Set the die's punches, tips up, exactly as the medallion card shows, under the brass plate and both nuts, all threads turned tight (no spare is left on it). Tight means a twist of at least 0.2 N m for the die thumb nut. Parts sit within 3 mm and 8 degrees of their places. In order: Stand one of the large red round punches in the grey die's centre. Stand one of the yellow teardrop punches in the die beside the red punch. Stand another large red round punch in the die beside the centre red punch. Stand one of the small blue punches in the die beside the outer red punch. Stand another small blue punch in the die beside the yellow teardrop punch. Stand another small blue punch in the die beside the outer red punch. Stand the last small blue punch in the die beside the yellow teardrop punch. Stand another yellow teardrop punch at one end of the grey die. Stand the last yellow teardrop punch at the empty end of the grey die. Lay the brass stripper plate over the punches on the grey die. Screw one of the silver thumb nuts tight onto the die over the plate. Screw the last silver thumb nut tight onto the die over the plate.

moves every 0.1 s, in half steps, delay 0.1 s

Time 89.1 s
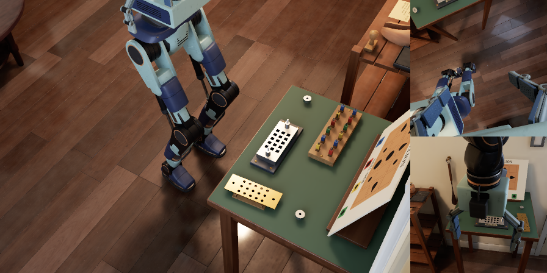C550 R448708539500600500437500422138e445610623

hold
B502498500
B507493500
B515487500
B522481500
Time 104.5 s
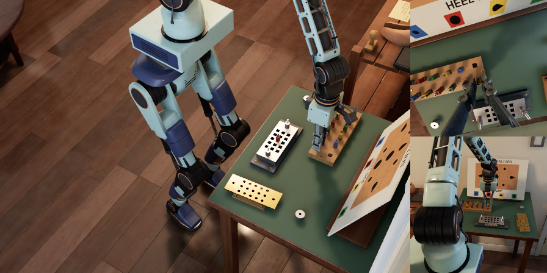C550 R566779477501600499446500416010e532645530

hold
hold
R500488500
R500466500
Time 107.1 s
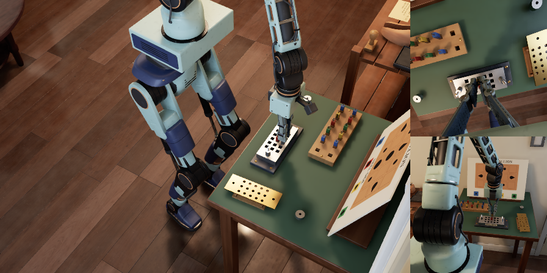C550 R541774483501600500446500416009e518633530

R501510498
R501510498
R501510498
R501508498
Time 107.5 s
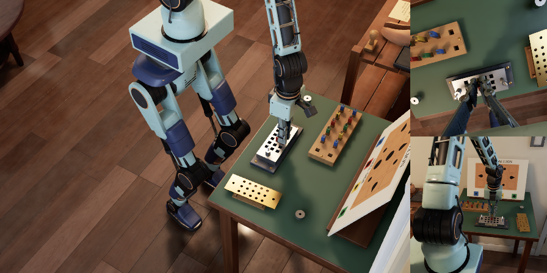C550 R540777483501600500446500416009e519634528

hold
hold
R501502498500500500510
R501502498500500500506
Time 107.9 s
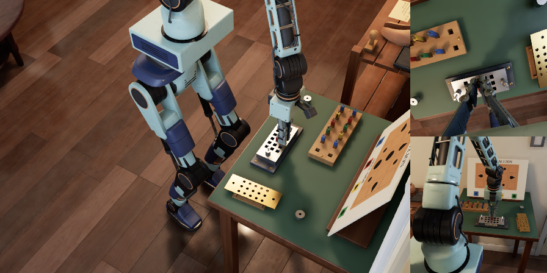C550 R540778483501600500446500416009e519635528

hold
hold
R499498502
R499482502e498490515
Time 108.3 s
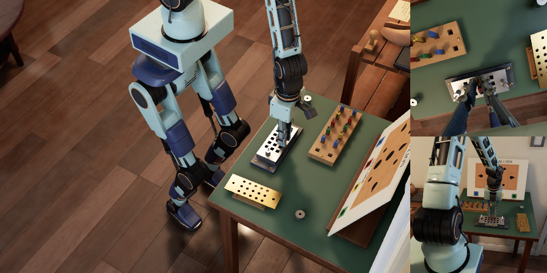C550 R541778483501600500446500416015e520635528

R501462503
R519450511
R543448518500500500507
R570462531
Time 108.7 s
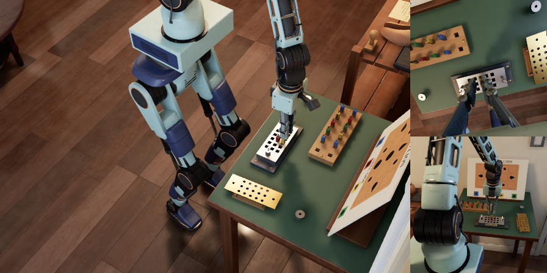C550 R543770484501600500446501416015e518631532

R587482541
R599494545
R599500545
R595510543
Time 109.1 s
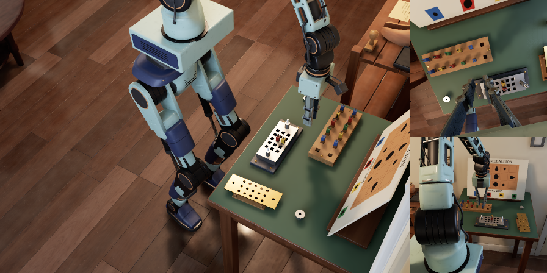C550 R563766493501600500446500416022e523632541

R590524540
R564538530e544540516
R535548516e535536507
R513548505e522528494
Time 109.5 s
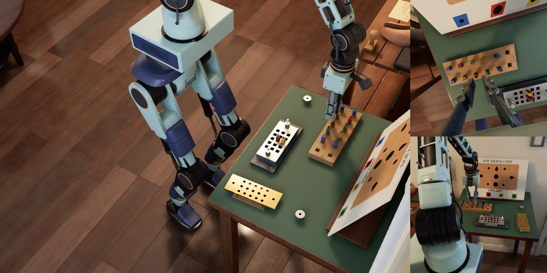C550 R579772501500600500446500416022e533639545

R503540499e513520489
R500522500e507510492
R500508500e502502497
Re498498499
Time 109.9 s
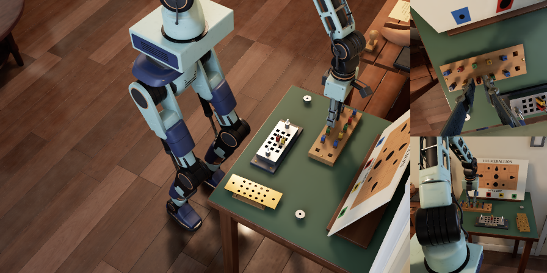C550 R580779501501600500446501416022e537644544

hold
hold
R498498499
R497498501
hold
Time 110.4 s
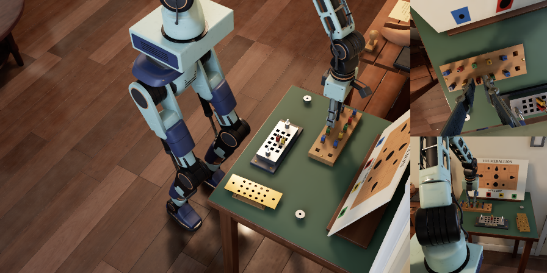C550 R580779501501600500446501416022e537644544

hold
R500500500500500500478
hold
hold
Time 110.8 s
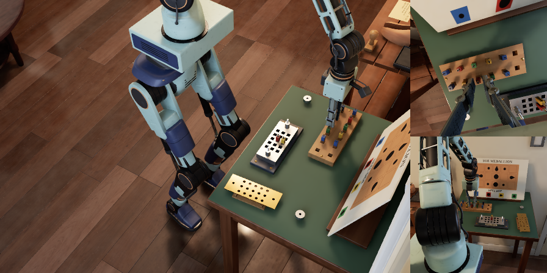C550 R579779501501600500446501416019e536644544

hold
hold
hold
R500498500
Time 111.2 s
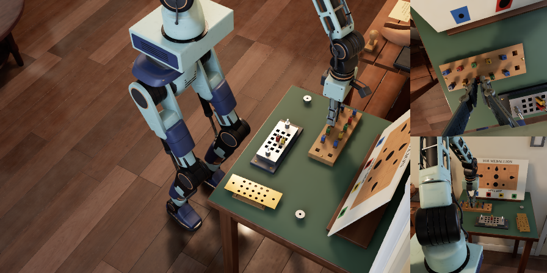C550 R579779501501600500446501416009e536644544

R500482500
R498460499
R489434498
R475418495
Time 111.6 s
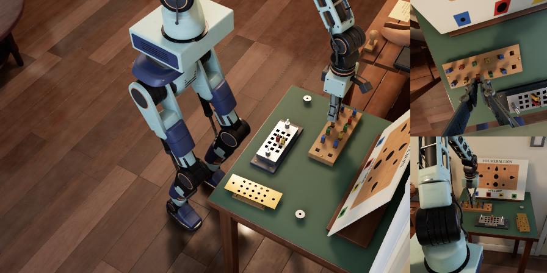C550 R579773501501600500446501416009e535642545

R450426487
R421448480
R404474474
R399490471
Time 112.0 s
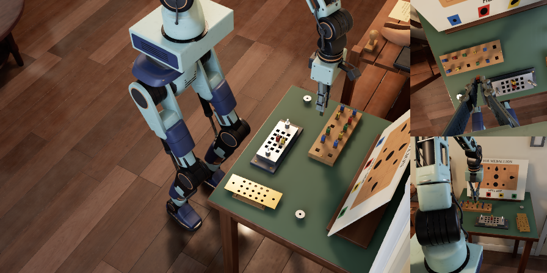C550 R566759497502600500446501416009e523630547

R399502471
R398504473
R401514475
R412526477
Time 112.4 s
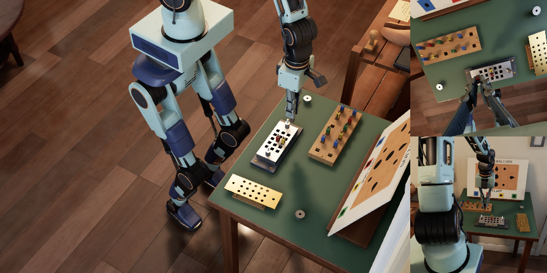C550 R544759491502600500446501416009e513624542

R438542483
R468552491
R490550497
R498538499
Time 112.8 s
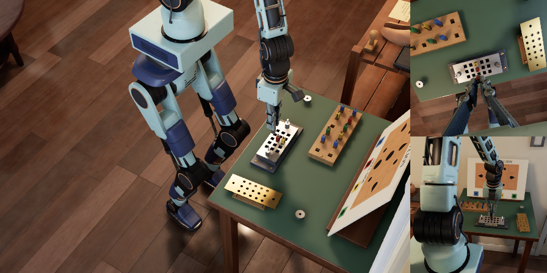C550 R532769488501600500446501416009e511625535

R500522500e514512492
Re507504500
hold
hold
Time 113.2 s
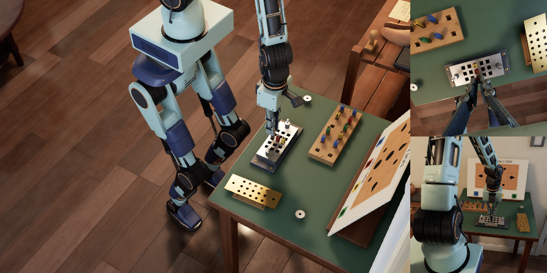C550 R532773488501600500446500416009e514628533

hold
R500502500
R499504497
R499508497
R500510500
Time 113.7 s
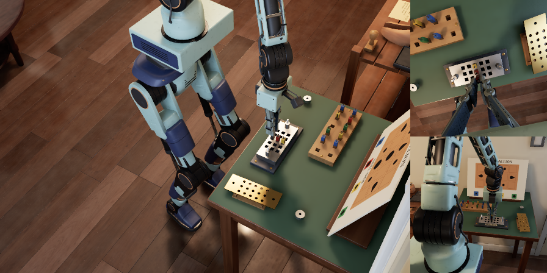C550 R532773488501600500446500416009e514628532

R500512500
R501512498
R501512498
R501512498
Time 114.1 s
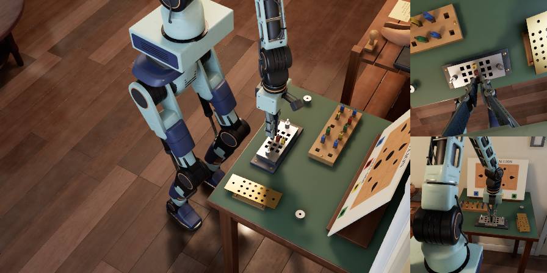C550 R532776488501600500446501416009e515630531

R501512498
R501510498
hold
hold
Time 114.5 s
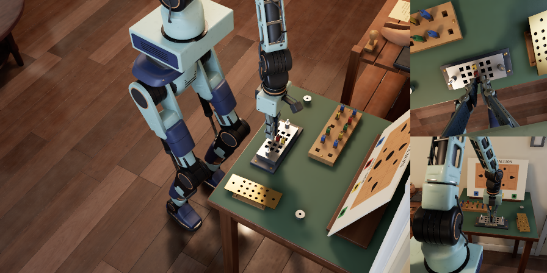C550 R532778488500600500446501416009e516631529

R500500500
hold
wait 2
R501500498500500500510
R501500498500500500506
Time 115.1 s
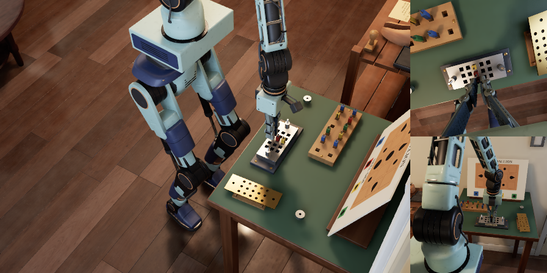C550 R532778488501600500446500416009e516631530

hold
hold
R499498502
R499484502
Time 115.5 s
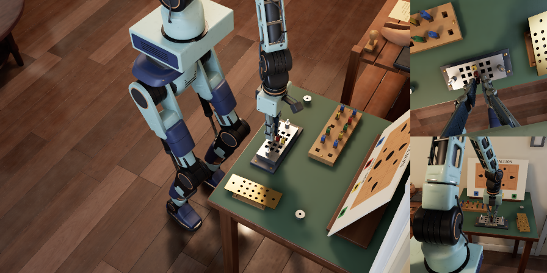C550 R532778488501600500446500416015e516631529

R502466501
R519454499
R543450497500500500507
R570462494
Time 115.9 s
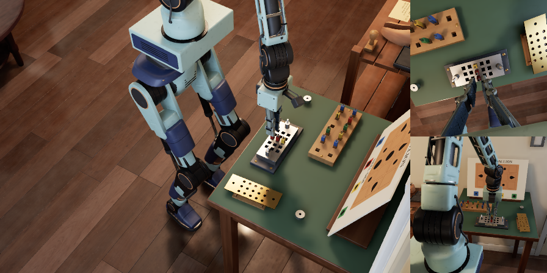C550 R534771488501600500446501416015e514628533

R590480492
R602494492
R601502494
R596514493
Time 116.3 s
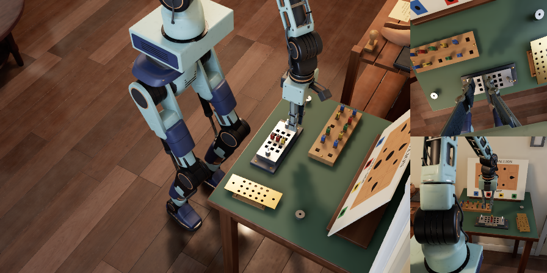C550 R552766486500600500446500416022e520631537

R586528494
R559540495
R527548497
R508544498e522526494
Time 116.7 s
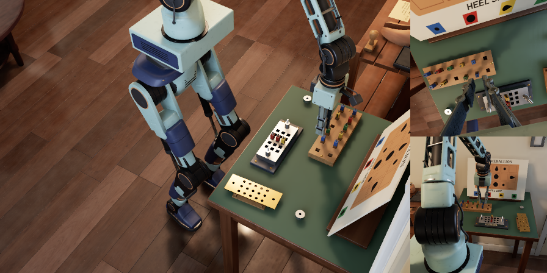C550 R570771485500600501446500416022e530640536

R503534499e515520497
R500520500498500499500e506510497
hold
hold
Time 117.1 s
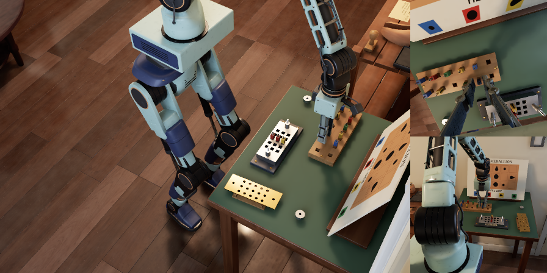C550 R571779485501600500446500416022e534645535

hold
R500500500500500500478
hold
hold
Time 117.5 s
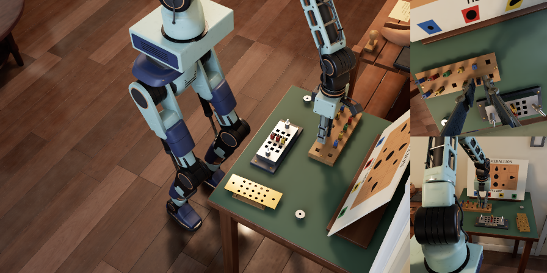C550 R571779485501600500446500416019e534645535

hold
hold
hold
R500498500
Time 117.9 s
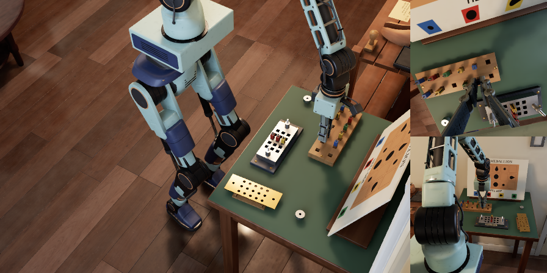C550 R571779485501600500446500416009e534645535

R500480500
R497454501500502500500
R487428502500516500500
R472416500500534500500
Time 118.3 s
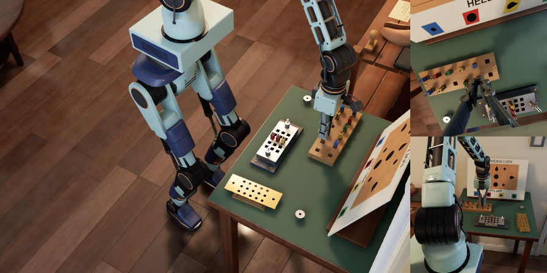C550 R570774485501600500445500416009e532642536

R453430498502560501500
R434456499502582501500
R425480498502594501500
R420492498502596501500e490484522
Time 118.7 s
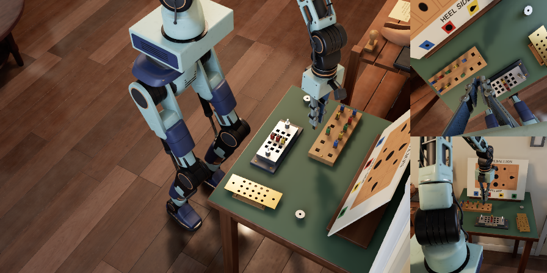C550 R561760485501600500416501446009e525632543

R420500498502596501500e496490519
R420504498502596501500e495492513
R419514497502590501500e497498505
R420526498502580501500
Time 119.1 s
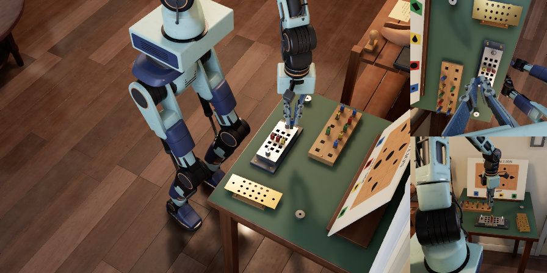C550 R543759484501600500401501516009e522629546

R441542498502552501500
R466552499499522502500
R487550499499506502500
R498538499
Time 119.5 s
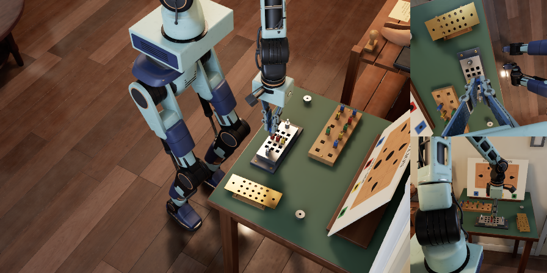C550 R530767484501600500416501554009e523631543

R502522501
hold
R500500500
hold
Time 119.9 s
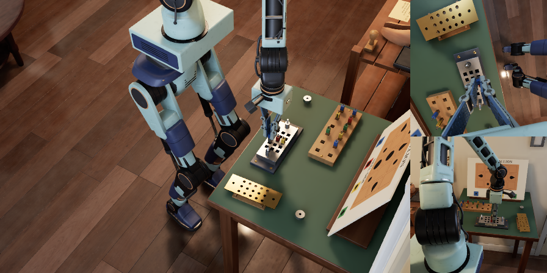C550 R530773484501600500416501554009e526634540

hold
R498502499
R497504498
R498508499
R500510500
